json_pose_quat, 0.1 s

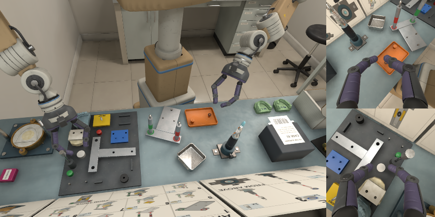R 301 -479 59, 49 9 -87, 19 -98 0, 34, tips 0 -25 146, 0 25 147. L 360 31 103, 32 -59 -74, -88 -48 -1, 12, tips 0 15 146, 0 -14 147. Base. Camera 677 -377 630, -55 30 -78, 44 90 4
{"right": {"position": [0.301, -0.479, 0.059], "rotation": [0.024, -0.961, -0.095, -0.258], "gripper": 0.034, "thumb": [0.000, -0.025, 0.146], "index": [0.000, 0.025, 0.147]}, "left": {"position": [0.360, 0.031, 0.103], "rotation": [0.182, 0.801, -0.478, 0.310], "gripper": 0.012, "thumb": [0.000, 0.015, 0.146], "index": [0.000, -0.014, 0.147]}, "base": [0.000, 0.000, 0.000]}

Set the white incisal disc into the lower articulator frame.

{"right": {"position": [0.301, -0.480, 0.054], "index": [0.000, 0.025, 0.146]}, "left": {"index": [0.000, -0.015, 0.147]}}
